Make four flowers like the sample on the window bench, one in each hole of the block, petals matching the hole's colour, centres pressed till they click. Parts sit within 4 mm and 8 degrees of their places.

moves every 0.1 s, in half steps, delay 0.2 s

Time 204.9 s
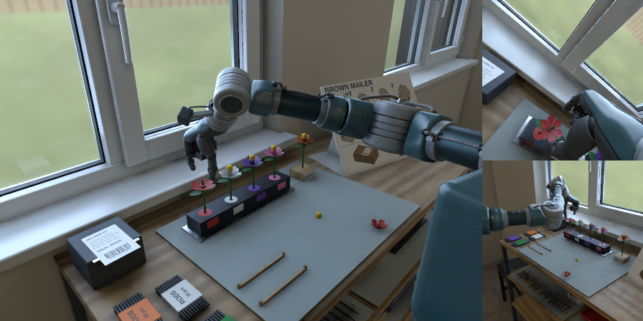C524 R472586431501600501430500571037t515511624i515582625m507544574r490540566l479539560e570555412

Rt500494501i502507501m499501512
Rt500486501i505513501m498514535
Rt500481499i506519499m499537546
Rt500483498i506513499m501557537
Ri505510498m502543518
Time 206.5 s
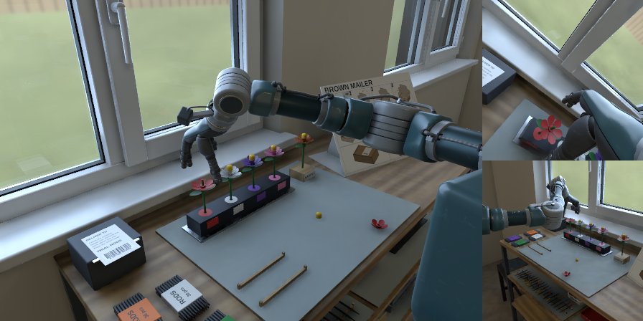C524 R472586430501600501430501571096t515489623i524604624m506605625r490540566l479539560e571555412

R583482496500492500500t500513500i500487500m500487500
R605496497500492500500t500512500i500487500m500487501
R611508495500490500500t500513500i500488500m500488500
R611514495500490500500t500508500i500495500m500488500e616518518
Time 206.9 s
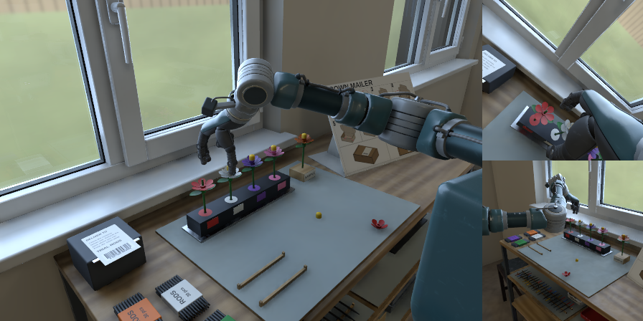C524 R487582430501600501427500568067t515506624i524586625m506591625r490540566l479539560e586556417

R609518496500490500500t500505500i500495500m500494500
R608524495499490498500t500503500m500495500
R608528495499490498500t500503500m500498500
R607528496499492498500t501516497i499492499m500492498r500500498l500500498
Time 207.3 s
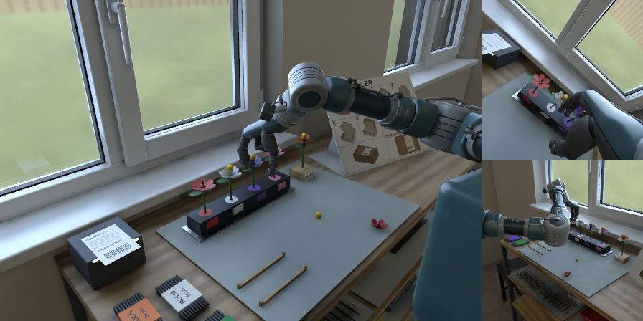C524 R510586429500600501422500563049t515515624i524578625m506580625r490540566l479539560e610561419

R607528496500492500500t500503500i500498500m500498500r500500501l501500500
R606532494499490498500t500497500i500501500r500500501l500500501
R606534494499490498500r500500501l500500501e616500459
R604536495499490498500
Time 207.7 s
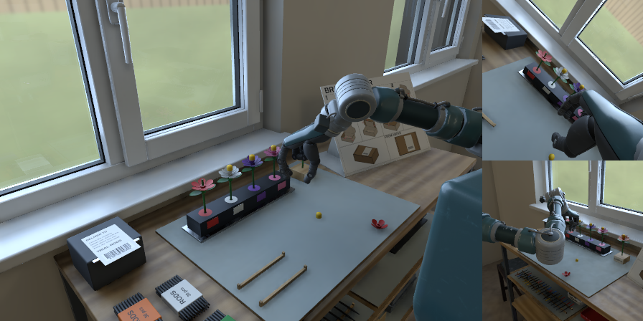C524 R533592429500600501418500558039t515521624i523574625m506576625r490540566l479539559e634564414

R604538495500490500500
R601542495500490500500
R599544496500490500500
R595546496500490500500
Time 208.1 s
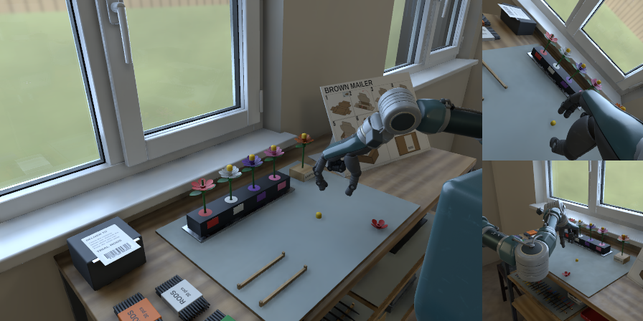C524 R555600428500600501415500552045t515517624i523576625m506577625r490540566l479539560e657563402

R590550497499492498500
R573550496497494499500
R553546497498494501500
R532536498
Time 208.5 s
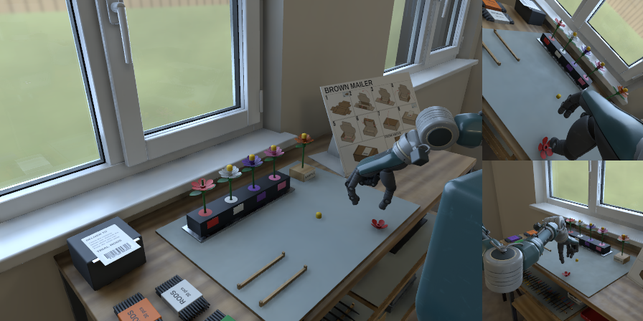C524 R574611428500600500412500547045t515517624i523576625m506577625r490540566l479539560e672558389

R518528498
R506514498
R502504499
hold
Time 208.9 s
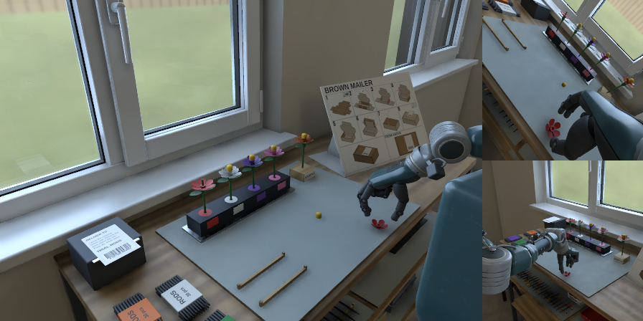C524 R578617428499600500411500546045t515517624i523576625m506577625r490540566l479539560e675556385

hold
R498512497
R498524497
R499530498
R499524498
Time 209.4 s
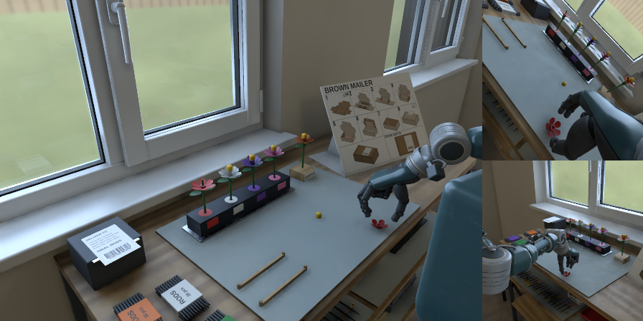C524 R579618428500600500411500546045t515517624i523576625m506577625r490540566l479539560e675557385

hold
hold
R499498498
Rt500505500i500496500m500495500
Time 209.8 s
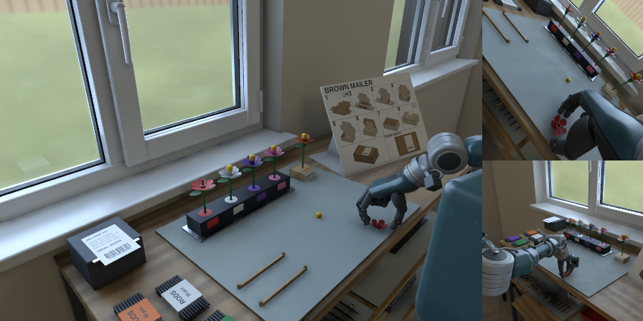C524 R579623428500600500411500546045t515517624i523576625m506577625r490540566l479539560e675558386

hold
Rt500505500i500496500m500495500
Rt500504500i500496500m500495500
Rt500499500i500496500m500495500
Ri500499500m500501500
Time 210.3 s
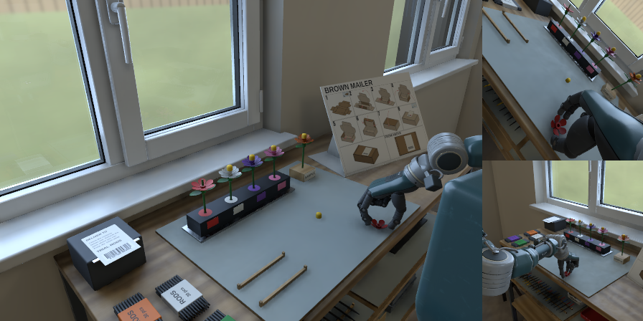C524 R579623428500600500411500546036t515521624i523572625m506572625r490540566l479539560e675558386

Rt500502500i500501500m500500499r500500499l500500499
Ri500501500m500500499r500500498
Rl500500498
Ri500499500m500498500
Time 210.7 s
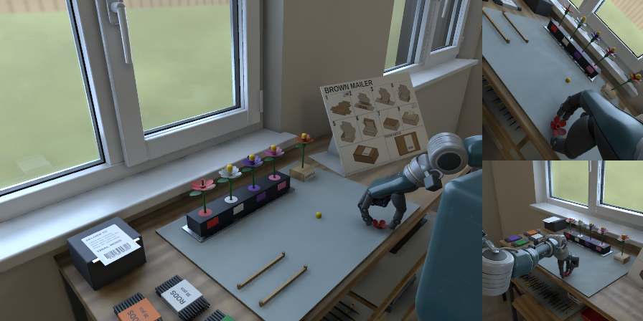C524 R579623428500600500411500546036t515520624i524571625m506571625r490540566l478539559e675558386

hold
hold
R496484498r500501499
R489468498
R466446498
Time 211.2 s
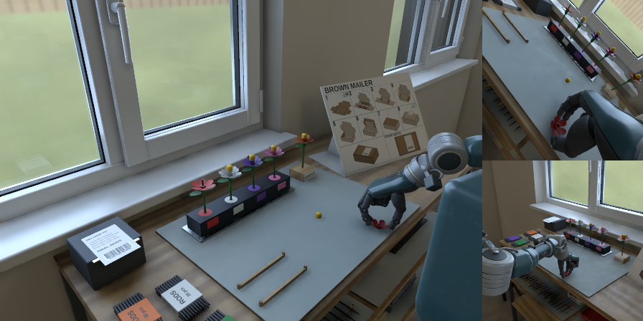C524 R579622428500600500411500546035t515521624i524571625m506571625r490540564l478539558e675557386

R440432496
R418428498e444520557
R405436499e427522568
R398444501502500499500e415520571
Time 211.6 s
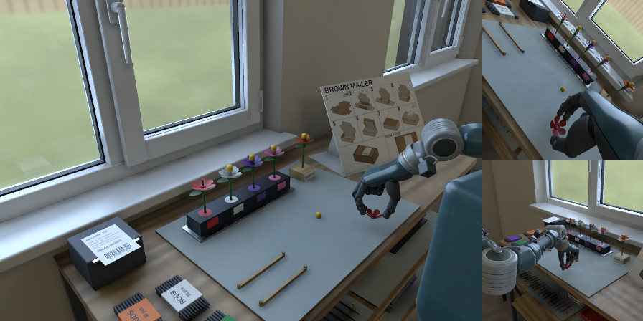C524 R570611428499600500411500546035t515521624i524571625m506571625r490541563l478539558e668560393

R396448498
R395452499
R393456500501502502500
R391458501
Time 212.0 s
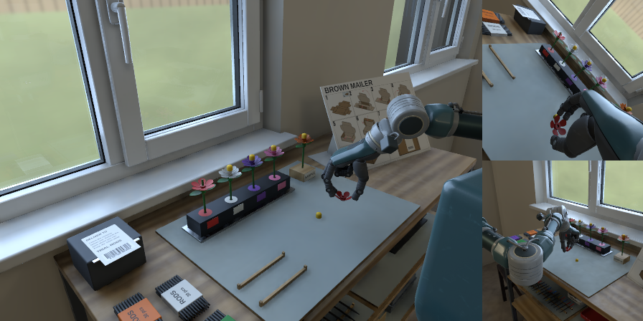C524 R549599428500600500411500545035t515521624i524571625m506571625r490541563l478539558e649564408

R390460499
R390464499
R389466498e389482526
R390470499500502500500
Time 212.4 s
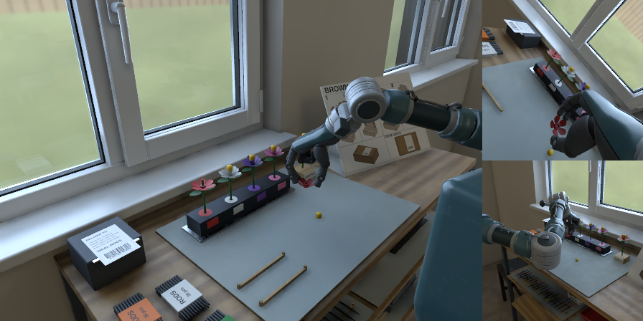C524 R526591429500600500411500546035t515521624i524571625m506571625r490541563l478539558e625564417

R387470499
R387476499
R387478499
R388482500
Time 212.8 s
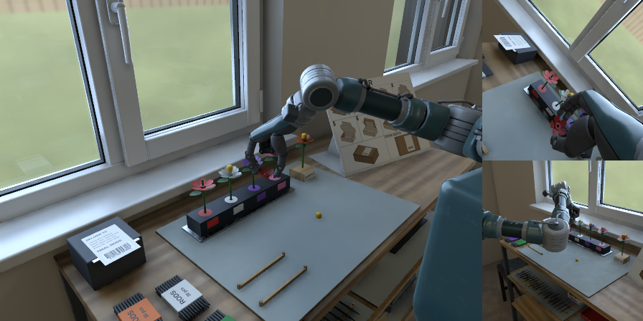C524 R503585430500600500412500547035t515521624i524571625m506571625r490541563l478539558e601559419

R393488500
R408500497
R428510499
R454514499
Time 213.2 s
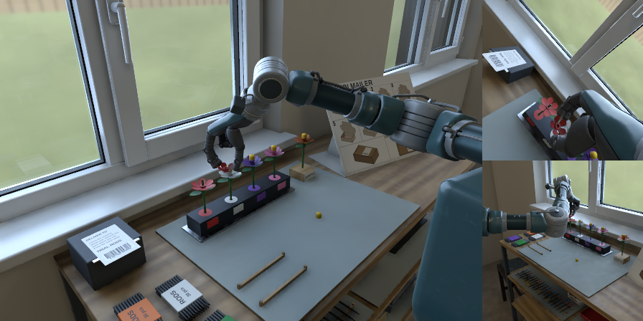C524 R481582430501600500412501547035t515521624i524571625m506571625r490541563l478539558e580556416

R476516499e478498492
R489512498
hold
hold
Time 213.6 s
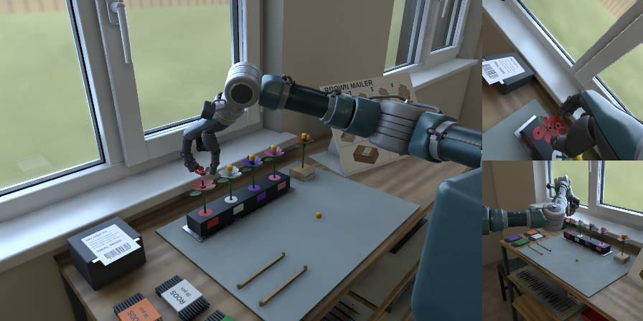C524 R472585430501600501412500547035t515521624i524571625m506571625r490541563l478539558e574556414

hold
R499502498499498498500
R499506498495494496500
R499508498
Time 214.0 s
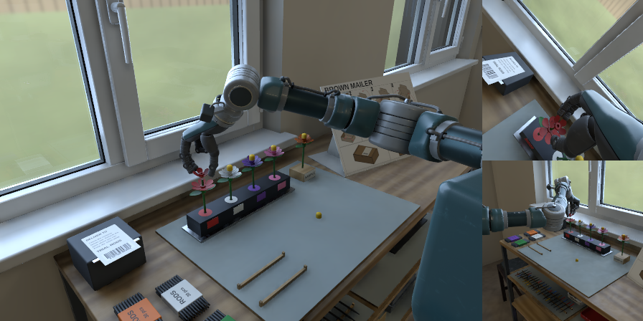C524 R472586431500600501411500547035t515521624i524571625m506571625r490541563l478539558e574556414

R499510498
R501514497
R501516497
R499516498
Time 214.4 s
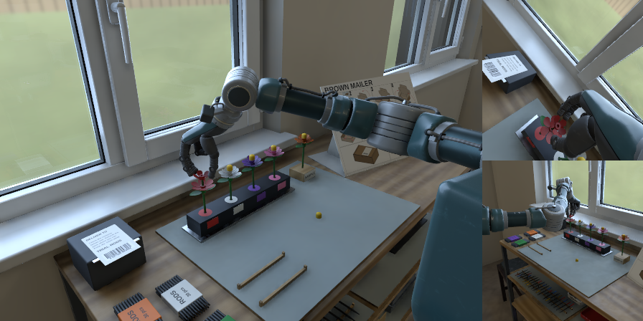C524 R472588431502600499410502545035t515521624i524571625m506571625r490541563l478539558e574557413

R499514498t499502500m500499500
R501510497t500501500
Rt500499500i500501500m500501500
Rt500498500i500502500
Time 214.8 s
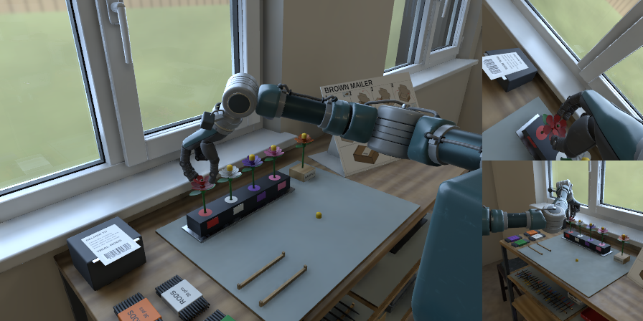C524 R472591431502600499411502545035t515520625i524571625m506571626r490541563l478539558e574558413

R498498497t500498500i500503500m500502500
Rt500497500i500503500m500503500
Ri500504500m500505500r500500501l500500501
Rr500500502
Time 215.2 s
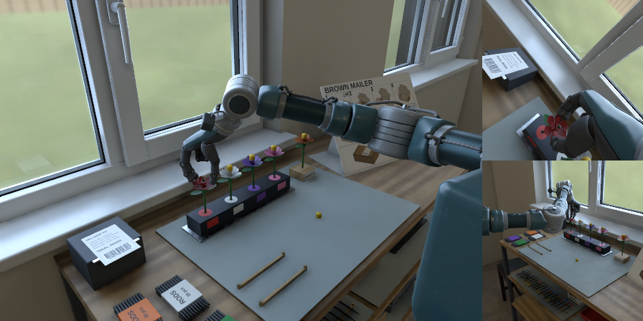C524 R471591431502600499411502545040t515518625i524574625m506573626r490541563l478539558e574559413

hold
Rl501500501
Rr500499501
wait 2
R501484497t500507500i500494500m500494500
R508470497t500512500i500489500m500488500
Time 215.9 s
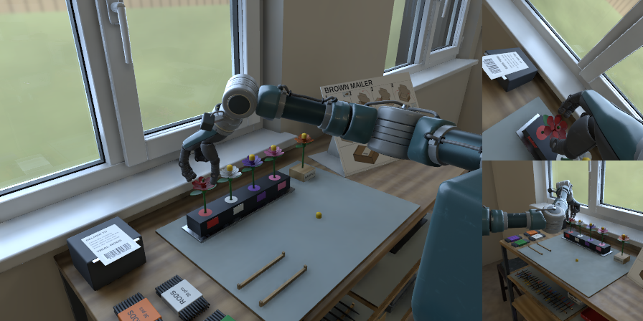C524 R471591431502600499411502545045t515517625i524577625m506577626r490540566l479539559e574558413

R537460502500494500500t500506499i500497499m500497499
R571464507500490500500t501519495i499491498m500491497r500501498l500500498
R600478514501486502500t500502500i500496500m500497500r499500500l500500501
R610496512501484502500t500500501i500498501r500500501l500500501e606516525
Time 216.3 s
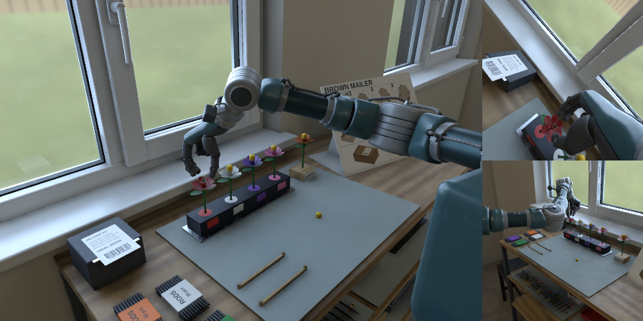C524 R476585431502600499409502542029t515526624i524570625m506569625r490540566l479539559e580557416

R613512513500482500500t499494502m500502501r500500501e609516518
R610518512500482500500t501514496i499493498m500493497r500500499l500500499e608520509
R607526512500482500500t500500501i500498500m500499500r499500500l501500500
R607532512500482500500t501507498i500496499m500496499r500500499l500500499
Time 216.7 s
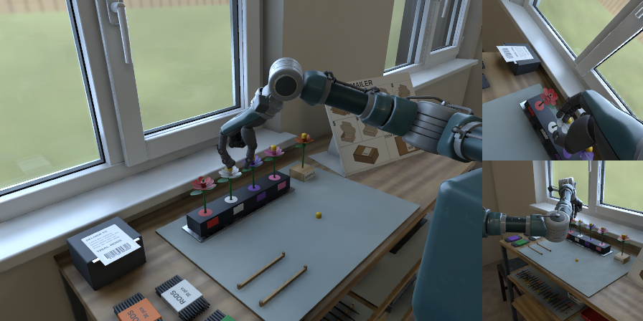C524 R499585434501600500405501532022t515529624i523567625m506566625r490540566l479539560e603560419

R605540511501482497500t499492502i501503501m500503502r500500501l500500501
R600546512500484500500
R595554511500484500500
R590562511500482500500
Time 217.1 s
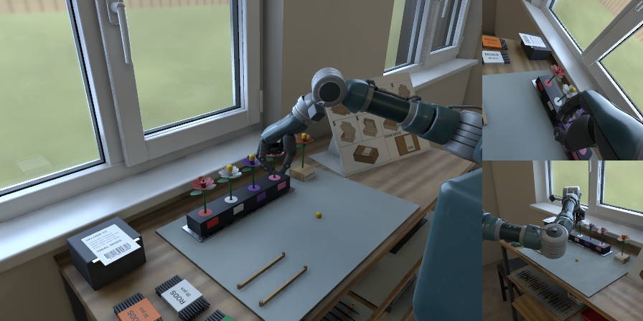C524 R521592437501600500402501520015t515533624i524563625m506563625r490540566l478539559e624566417

R576568508500482500500
R561572506500486500500
R540566503500490500500
R524556501500492500500e520512487
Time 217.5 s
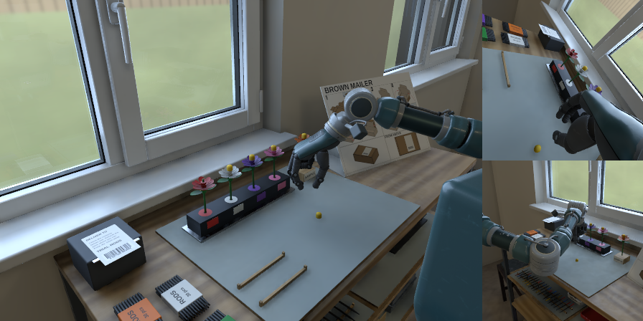C524 R539605439500600500400500508021t515529624i524565625m506565625r490540566l478539560e639571410

R512542500500494500500
R504530500
R502516499
hold
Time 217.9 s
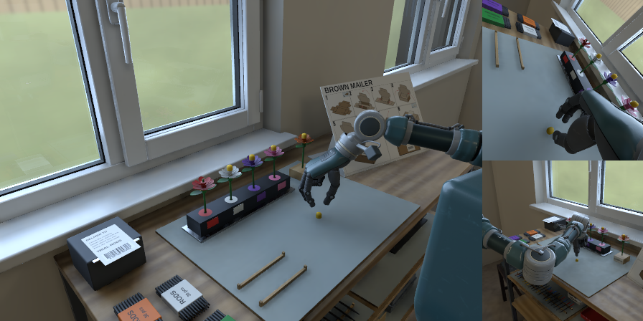C524 R544616440500600500400500502021t515529624i524565625m506565625r490540566l478539560e642574408

hold
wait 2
R499512498
R499526498
R501530497
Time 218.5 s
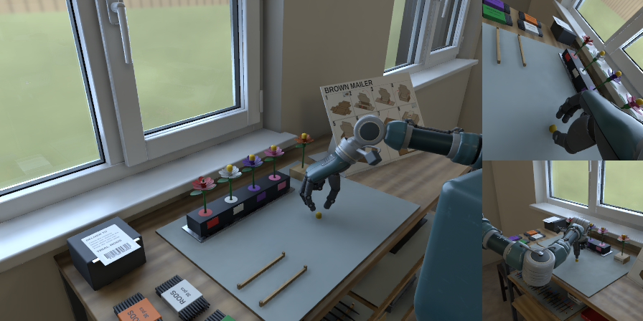C524 R544618440500600500400500503021t515529624i524565625m506565625r490540566l478539560e642574408

R501524497
R498514497502500499500
hold
hold
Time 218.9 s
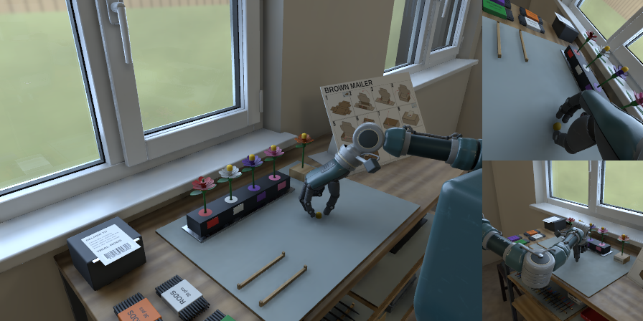C524 R544623440500600500400500503021t515529624i524565625m506565625r490540566l478539560e642576407

R501498497t500504500i500498500m500497500
Rt500506500i500495500m500495500
Rm500494500
Rt500505500i500495500m500494500
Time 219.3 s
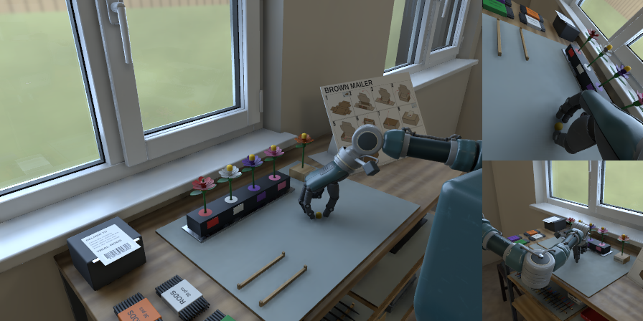C524 R544624440500600501400500502018t515530625i524564625m506563626r490540566l478539560e642576407

Rt500505500i500495500m500494500
Rt501500500i500495500m500499500
Rt500500499i500494500m500500499
Rt500506498i499499499m500496498r500500499l500500499
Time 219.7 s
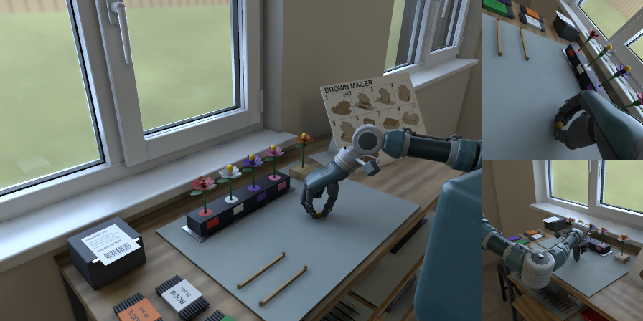C524 R544623440500600501400500502008t515534625i524558626m507558627r490540566l478539560e642576407

Rt500509498m500495498r500500497l501500498
Rl501500497
Rt501507499i500499500r500500497
Ri500497500r500501497l500501498
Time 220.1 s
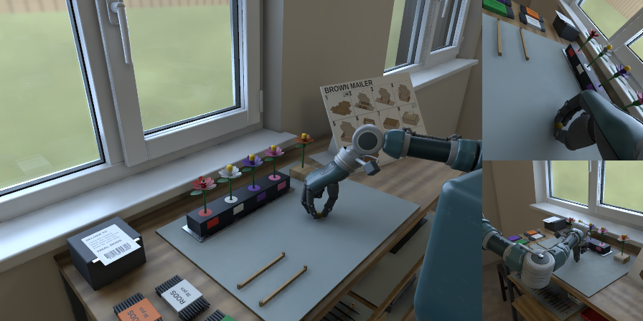C524 R544624440500600501400500502008t515535625i524558625m507558626r490540565l479539559e642576407

Rl500501498
R499498498
R498486497
R493472497500498500500
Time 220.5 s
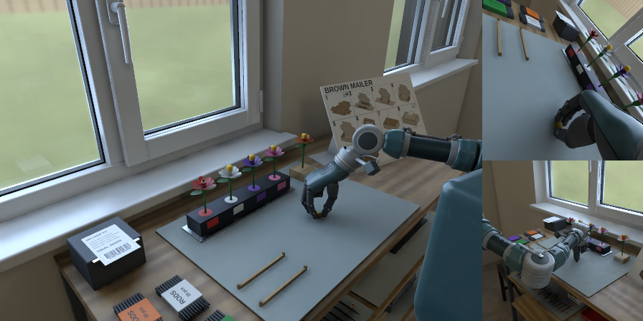C524 R544623440500600501400500502007t515535625i524557626m507558626r490541561l479540556e642576407

R478448495
R460430493500496500500
R439422490500496500500
R425428486500494500500
